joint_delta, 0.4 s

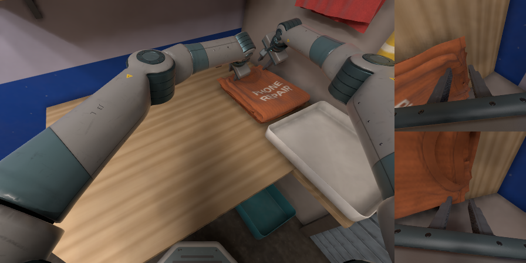R joints 86 24 -88 37 -104 52 -97, 969 -339 892, 60 -2 -80, 73 43 53, 40. L joints 88 -14 -98 39 63 -57 -2, 872 -176 892, 63 -11 -77, 73 43 54, 41. Torso joints 630. Base. Head 0 50. Camera 134 -2 1351, 64 0 -77, 0 -100 0

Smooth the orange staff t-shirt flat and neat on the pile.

R495496499490504506490500 L491497505493505500496500 B500500500
